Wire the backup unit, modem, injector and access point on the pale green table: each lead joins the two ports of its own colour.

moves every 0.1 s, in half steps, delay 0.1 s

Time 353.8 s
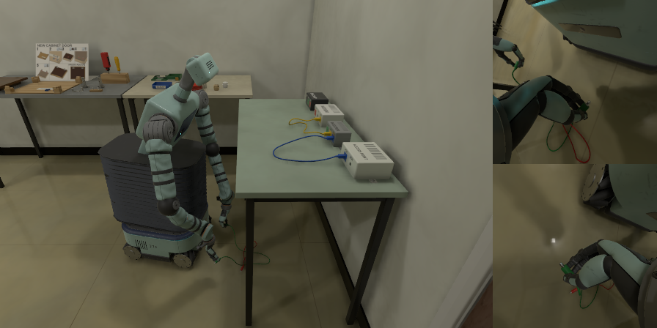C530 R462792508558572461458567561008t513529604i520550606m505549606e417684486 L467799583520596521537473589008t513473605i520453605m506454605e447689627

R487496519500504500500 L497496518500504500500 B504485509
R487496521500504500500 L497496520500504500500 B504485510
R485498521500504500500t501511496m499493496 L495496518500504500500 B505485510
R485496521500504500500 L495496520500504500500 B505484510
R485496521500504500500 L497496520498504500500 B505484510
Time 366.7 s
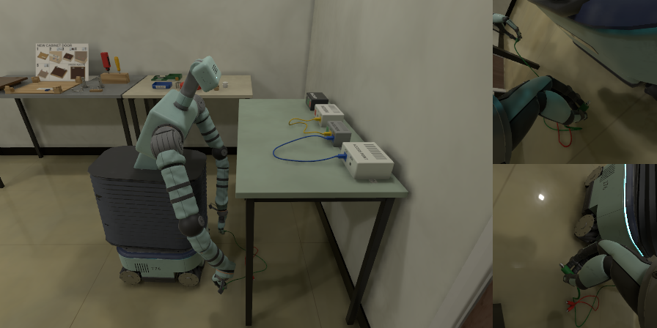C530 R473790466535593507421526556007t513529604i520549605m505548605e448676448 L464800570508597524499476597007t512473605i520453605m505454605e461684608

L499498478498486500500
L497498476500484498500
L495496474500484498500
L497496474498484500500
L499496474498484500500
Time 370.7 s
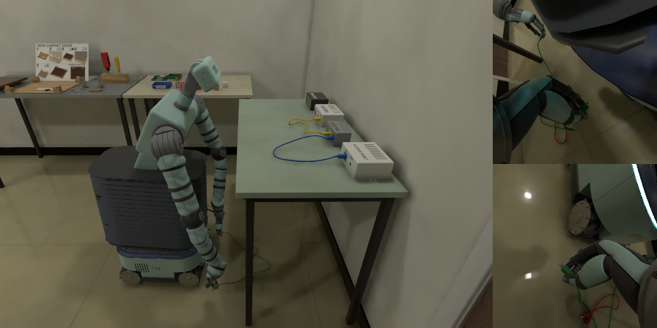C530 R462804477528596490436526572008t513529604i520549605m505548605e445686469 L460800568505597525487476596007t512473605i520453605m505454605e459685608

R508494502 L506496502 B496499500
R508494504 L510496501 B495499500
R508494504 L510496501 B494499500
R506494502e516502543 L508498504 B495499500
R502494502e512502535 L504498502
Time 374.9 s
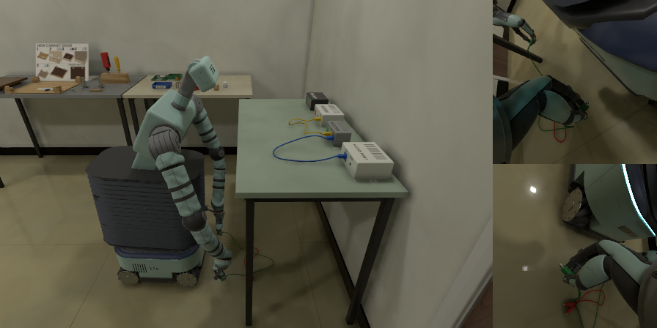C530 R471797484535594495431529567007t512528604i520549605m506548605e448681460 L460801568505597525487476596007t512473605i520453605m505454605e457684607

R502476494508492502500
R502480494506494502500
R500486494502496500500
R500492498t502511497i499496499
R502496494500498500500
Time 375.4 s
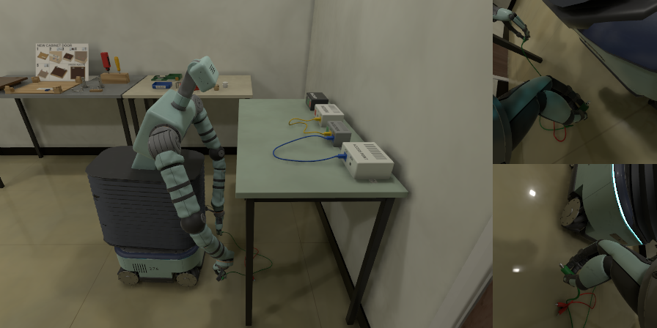C530 R471792482534594503426525563007t512528604i520549605m506548605e449678454 L460801568505597525487476596007t512473605i520453605m505454605e457684607

R501494488
R501494484500498500500
R503494480500496498500
R503494480500496498500
R503494480500496498500 Li499506498m500506497
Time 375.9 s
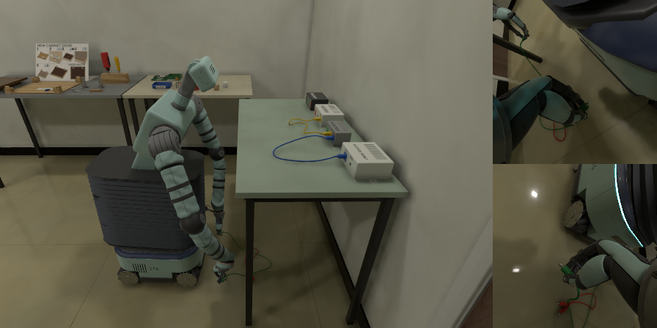C530 R472791478534594504425525561008t513528604i520549606m506548605e448678453 L460801568505597525487476596007t512473605i520453605m505454605e457684607

R503494480
R505492478500496500500
R505492478500496500500
R503494480500496498500
R503494480500496498500
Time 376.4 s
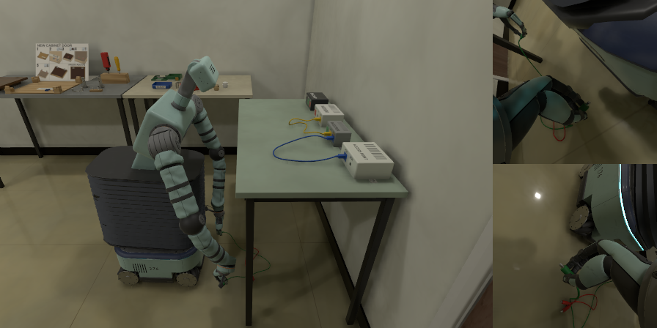C530 R473791472534594505423525559008t513528604i520549606m506548605e448677451 L460801568505597525487476596007t512473605i520453605m505454605e457684607

R503494478
R503494478500496500500
R503494478500496498500
R503494480
R503494484500498498500
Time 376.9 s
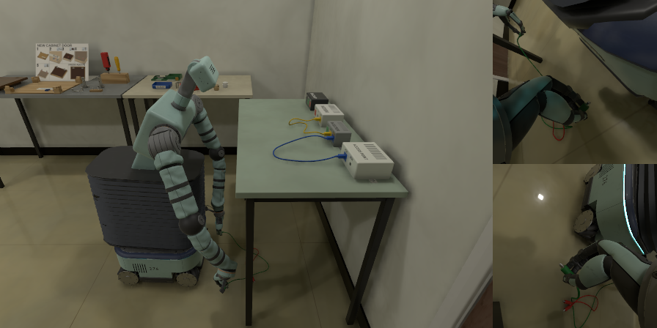C530 R474790466535593507421526556008t513528604i520549606m506548605e447677451 L460801568505597525487476596007t512473605i520453605m505454605e457684607

R501494488
R500494492498498500500
hold
hold
hold
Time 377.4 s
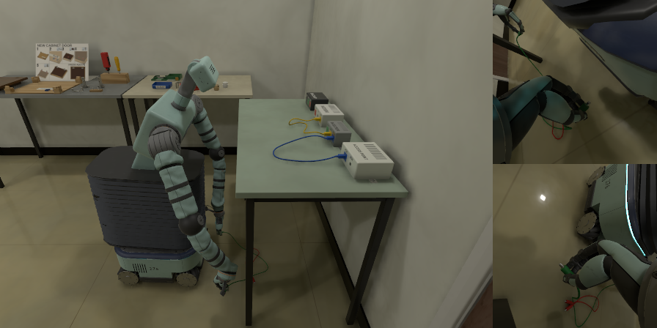C530 R475790463536593507420526555008t513528604i520549606m506548605e447677450 L460801568505597525487476596007t512473605i520453605m505454605e457684607

hold
R500496504 L500496498
R498498506500502500500 L502496494
R497502512498506500500 L503496486500498500500
R497506518496508498500e507506516 L505496480500496500500
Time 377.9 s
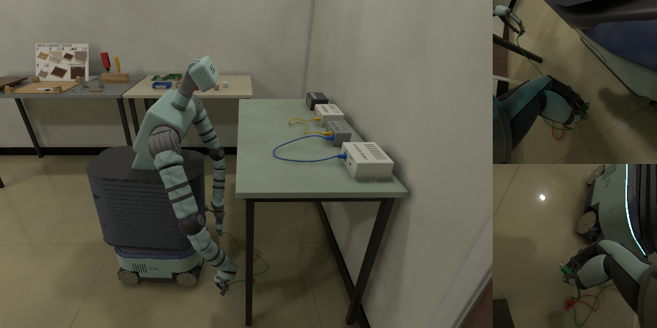C530 R475790464536593506421526556008t513528604i520549606m506548605e447677451 L460801567505597525487476596007t512473605i520453605m505454605e457684606

R497508522496508498500e507506520 L505494478500496500500
R495508522496508500500e503510522 L507494478502496500500
R495510522496510500500e501512522 L507496476502496500500
R497510524496510498500 L509496475500496498500
R497510524496510498500t501512496m499494497 L507496476500494500500
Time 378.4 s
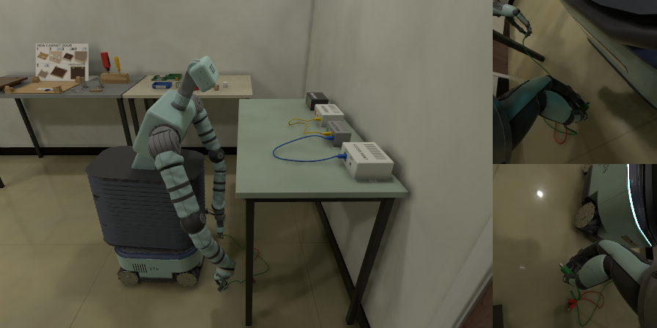C530 R474794470536593500426529561008t513528604i520549606m506548605e448679455 L462800561504596526483475595007t512473605i520453605m505454605e457684599

R497508524496510500500 L507494476500494500500
R495508524496510500500 L507494476500496500500
R495508524496510500500 L507496476500496500500
R495510522494510500500 L505496476502496500500
R495510522494508498500 L505496478502496500500
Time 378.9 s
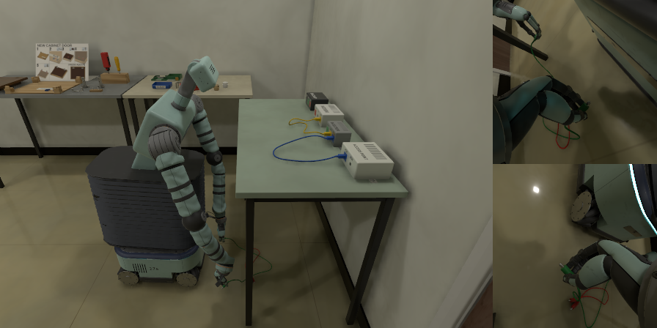C530 R474798476536593493432531567008t513529604i520549606m506548605e448682461 L464800554503596527479475594007t512473605i520453605m505454605e455684592

R497508522496508498500 L507494478500496498500
R497506518496508500500 L505494480500496498500
R497502514498506500500 L505494486
R497500510498504500500 L504494492500498500500
L500494496
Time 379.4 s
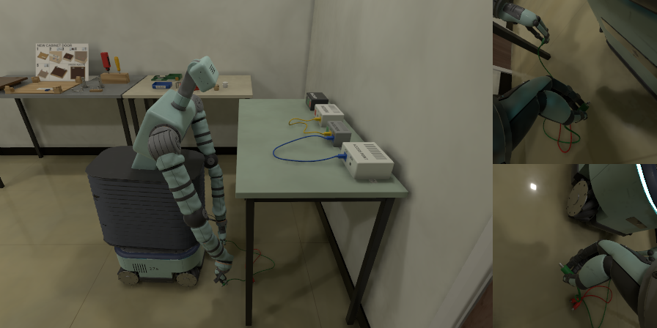C530 R473801481535593487437534570008t513529604i520549606m506548605e448684468 L466800548502596527476474594007t512473605i520453605m505454605e449684584

hold
hold
hold
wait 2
L498494504
hold
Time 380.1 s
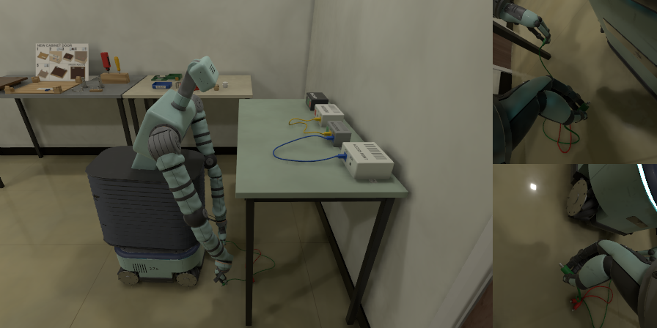C530 R473801481535593486437534570008t513529604i520549606m506548605e448684469 L466800548502596527475474594007t512473605i520453605m505454605e448684583

hold
hold
Rt500512496m499495498 Lt501487496
R496494504 L496496504 B501499500
R492494508 L492496508 B503497500
R487496511 L489494511 B506494501
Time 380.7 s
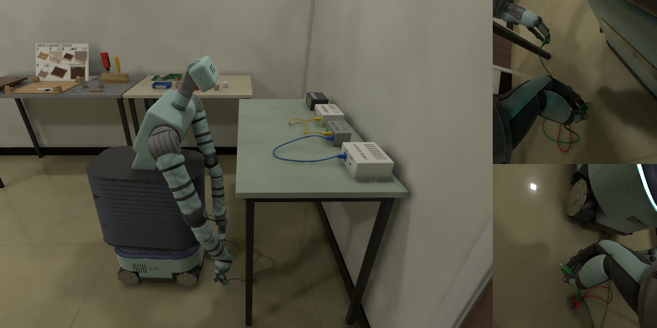C530 R473801481535593486438534570008t512529604i520549606m505549605e448684469 L466800549502596527475474594007t512473605i520453605m505454605e450684583

R483496513 L485494515 B508492501
R483496517 L481496517 B509491501
R481494519 L483496519 B509491501
R481494519 L483496519 B509491501
R483494517 L483496517 B509491501
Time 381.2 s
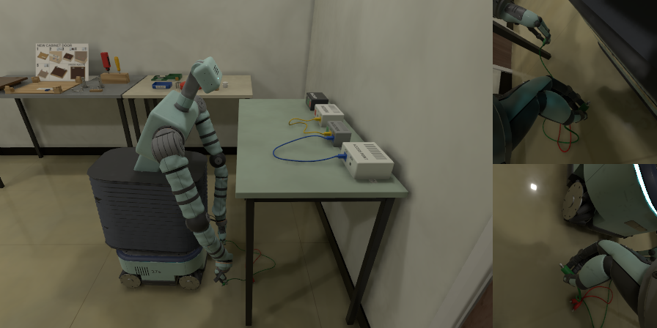C530 R473801481535593487437534570008t512529604i520549606m505549605e451684462 L466800548502596527475474593007t512473605i520453605m505454605e460682583

R485494515 L485496515 B508492500
R489494511 L489496513 B506495500
R490494507 L494496506500502500500 B503497500
L496496502
L498496500500500500500
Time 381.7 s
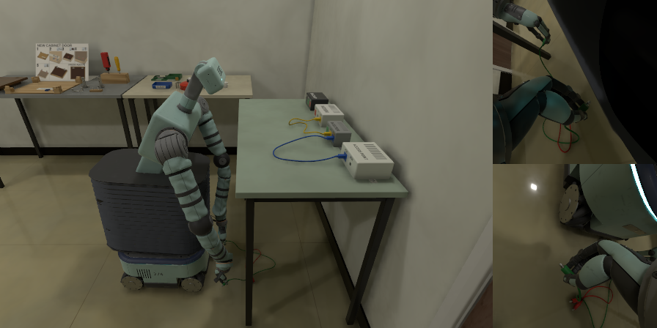C530 R473801481535593487437534570008t512529604i520549606m505549605e455683457 L466800548502596527476474594007t512473605i520453605m505454605e465682582

hold
L500496500
R500496502
hold
hold
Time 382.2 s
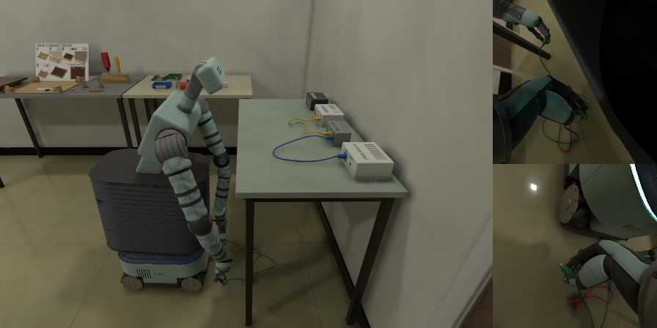C530 R473801481535593487437534570008t512529604i520549606m505549605e455684457 L466800548502596527476474594007t512473605i520453605m505454605e465682582

hold
R500494498
R504492496500498498500
R508488494500498496500
R511484489500498494500
R513482485500496494500
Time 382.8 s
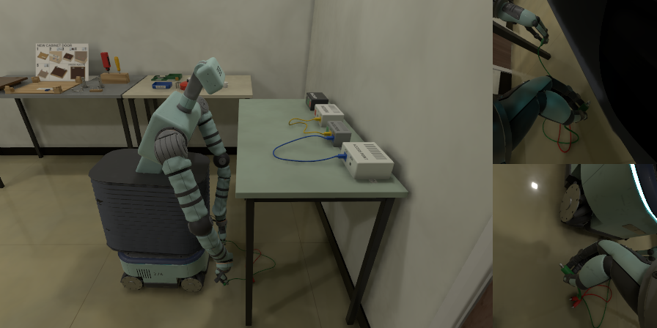C530 R474800480537592487437535569008t512529604i520549606m505549605e455683456 L466800548502596527476474594007t512473605i520453605m505454605e465682582

R515482485500496494500
R515482485500496492500
R513482485500496492500
R511484489
R510486491500498496500
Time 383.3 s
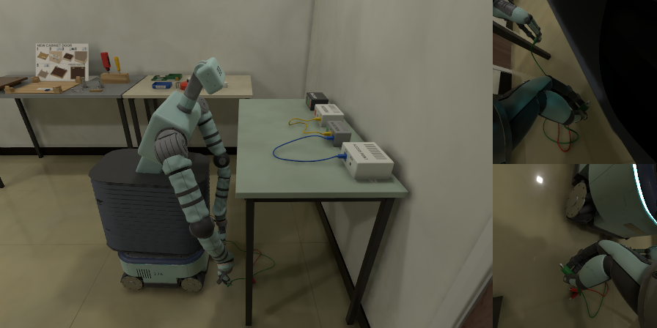C530 R479796475543589488437539567008t512529604i520549606m505549605e458679449 L466800548502596527476474594007t512473605i520453605m505454605e465682582

R504490494
R502494496
R500494494
R499494490498498498500
R501494486
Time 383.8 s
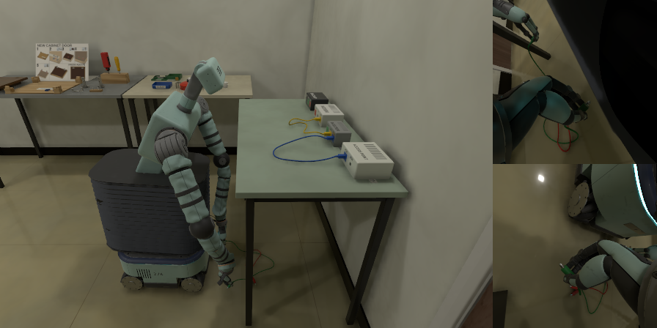C530 R480795473545589488437540566008t512529604i520549606m505549605e458678447 L466800548502596527476474594007t512473605i520453605m505454605e465682582

R501492482
R501492480
R501492480500498498500
R501492478
R501494478500498498500
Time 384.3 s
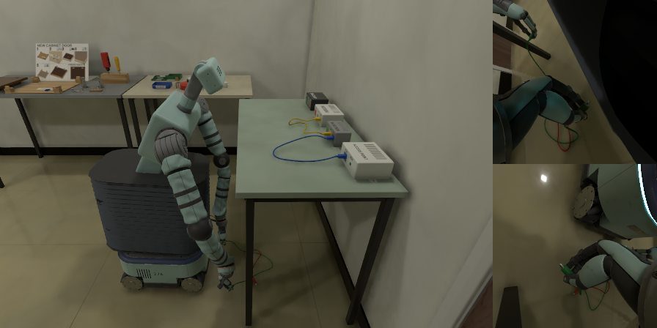C530 R481795468546588489436542565008t512529604i520549606m505549605e456677444 L466800548502596527476474594007t512473605i520453605m505454605e465682582

R501494480
R501492480500498498500
R501492478
R501494480
R501494482500498500500
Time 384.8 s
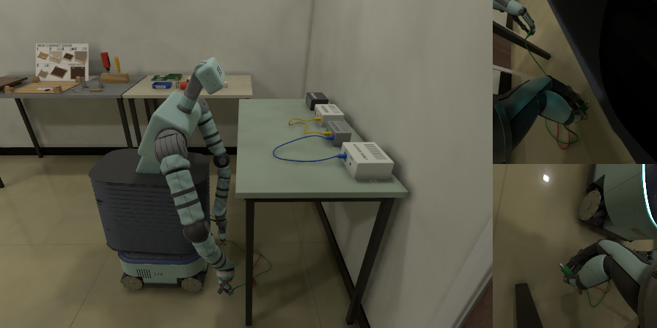C530 R481794462547588489436542564008t512529604i520549606m505549605e454677442 L466800548502596527476474593007t512473605i520453605m505454605e465682582

R501494482
R501494488500500498500
R500494494
hold
R500496498
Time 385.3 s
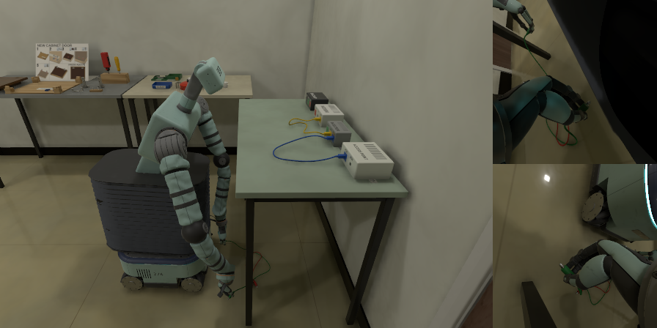C530 R481794458547587490436542564008t512529604i520549606m505549605e452677440 L466800548502596527476474593007t512473605i520453605m505454605e465682582

Rt502511496m500494497
hold
hold
hold
hold
hold
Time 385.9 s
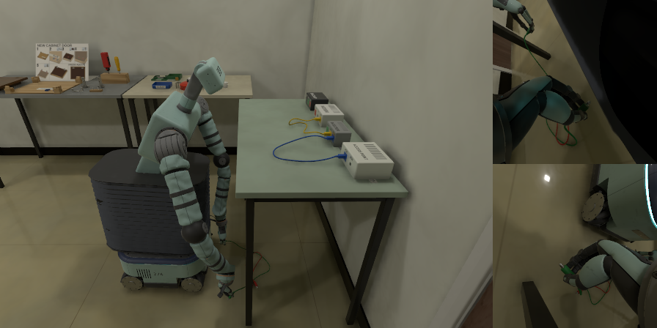C530 R481794458547587490436542564008t512529604i520549606m506549605e452677441 L466800548502596527476474594007t512473605i520453605m505454605e465682582

L500498500
hold
hold
Lt502487496
R498496504
R496498506500500502500
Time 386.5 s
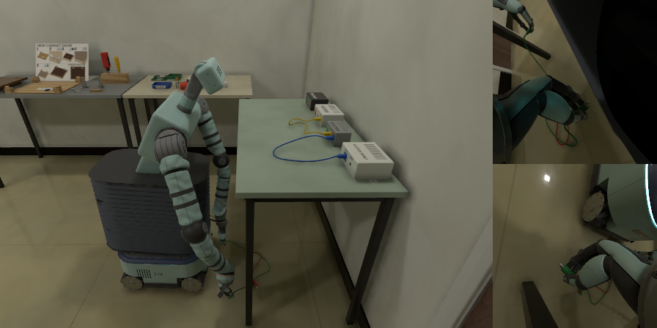C530 R482794458547587490436542564008t512529604i520549606m506549605e452677441 L466800548502596527476474594008t513473605i520453605m505454605e465682582

R497500512500500504500
R497504520502502506500 Le498502508
R495508524502504506500 L500494500
R493510526500504508500
R494510528502502508500
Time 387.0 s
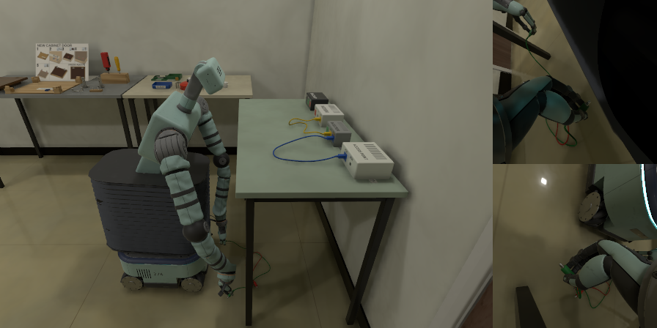C530 R481796462544589491435539565008t512529604i520549606m506549605e453679444 L466800548502596527476474593008t513473605i520453605m505454605e465683583

R494508528502502508500 Le492504508
R494508528502504508500 L498496500
R496510528502504508500
R498512528500502508500
R497508526500502508500 Le494504508
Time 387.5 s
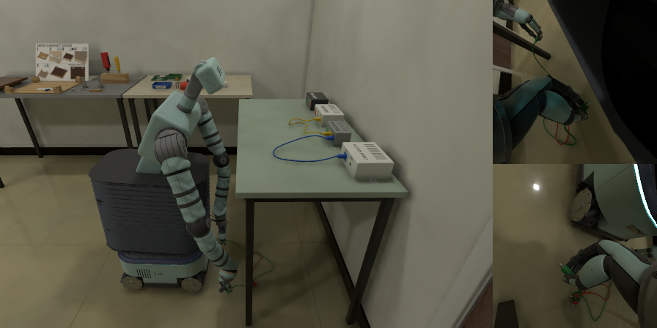C530 R479800470536593492434532568008t513529604i520549606m506549605e454683456 L466800548502596527476474593008t513473605i520453605m505454605e465683584

R491504523502502506500e514510575
R491498515500502504500e511504559
R492494508e508500538
Re503500516
Re500500502
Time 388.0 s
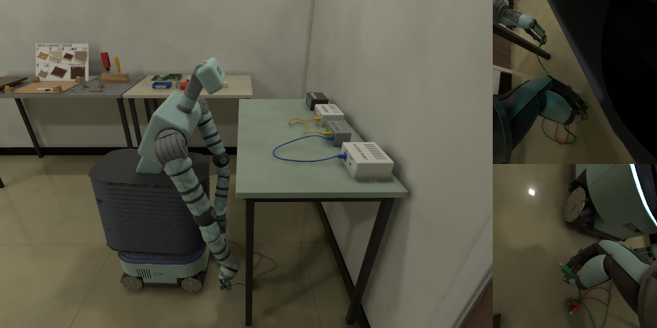C530 R478802475531595492434528569007t513529604i520549606m506549605e457686473 L466800548502596527476474593008t513473605i520453605m505454605e464683585

Re500502500
hold
hold
hold
hold
R502494498
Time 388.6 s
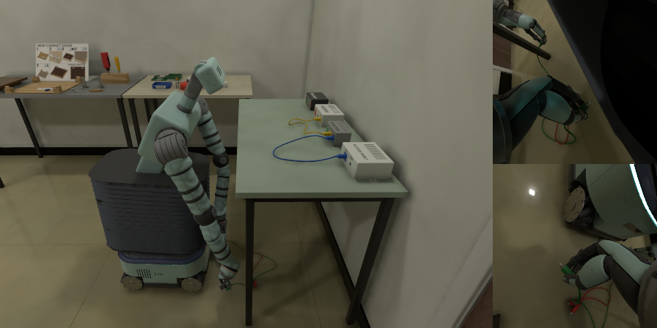C530 R478802475531595492433528569007t513529604i520549606m506549605e457686473 L466800548502596527476474593008t513473605i520453605m505454605e464683585

R506494496500500498500e498498470 Le496504508
R509490489500498494500e495496446 Lt500487496
R509484487500496494500e494490428
R507478486500496494500e496486432
R505478484500498492500e499486446
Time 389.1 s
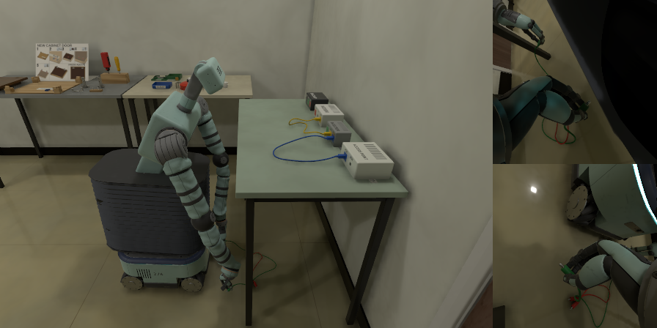C530 R480801473534594492433530568007t513529604i520549606m506549605e456684462 L466800548502596527476474593008t513473605i520453605m505454605e464684587

R509478483500498492500e502486458
R511480483500496492500
R509482485500496492500
R507482488500496494500
R506486492500498496500
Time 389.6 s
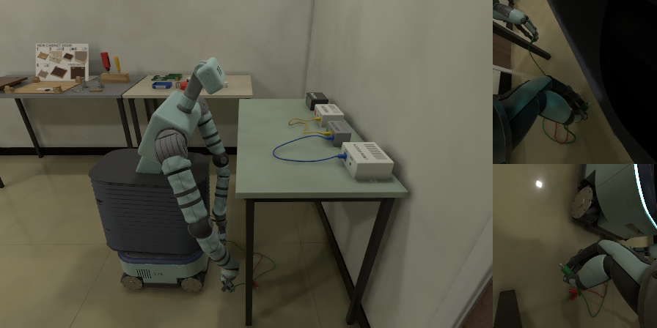C530 R482797468541591492434535566007t513529604i520549606m506549605e456680450 L466800548502596527476474593008t513473605i520453605m505454605e464684586

R504490496
R502492494500500498500 L500496502
R500494492500498498500
R499494490
R501492486500498500500
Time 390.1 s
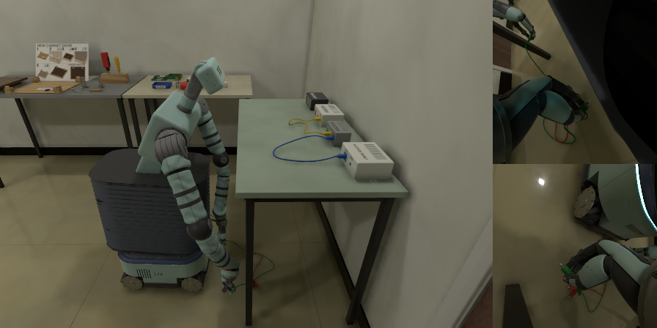C530 R483795466543590493434537565007t513529604i520549606m506549605e456679447 L466800548502596527476474593008t513473605i520453605m505454605e464684587

R501492482500496500500
R499492480
R499492478500498498500
R499492478500496498500
R501492478
